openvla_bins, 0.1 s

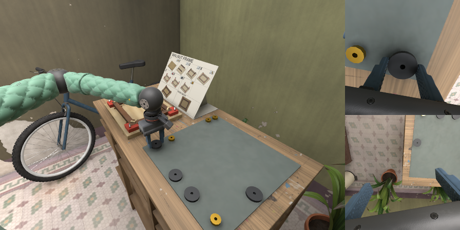R 321 -111 222, 3 84 54, -77 -33 55, 110. L -72 117 714, 2 84 55, -83 32 -46, 49. Base. Camera 519, -3 -84 -54

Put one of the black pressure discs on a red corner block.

128 128 128 128 128 128 255 122 115 128 128 128 128 90 128 128 128
